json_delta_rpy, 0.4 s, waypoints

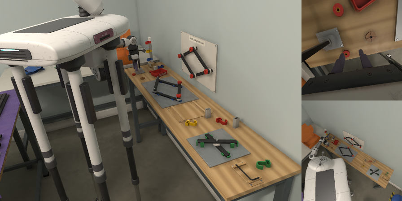R 789 103 65, 1 -2 -100, -75 -66 1, 43. Base. Camera -803 -767 723, 80 38 -47, 39 -92 -9

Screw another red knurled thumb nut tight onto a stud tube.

{"arm": {"position": {"x": 7.8, "y": 21.0, "z": -18.3}, "rotation": {"roll": 0.4, "pitch": -0.3, "yaw": 2.5}}, "base": {"forward": -0.5, "left": -0.4, "turn_left": 0.0}}
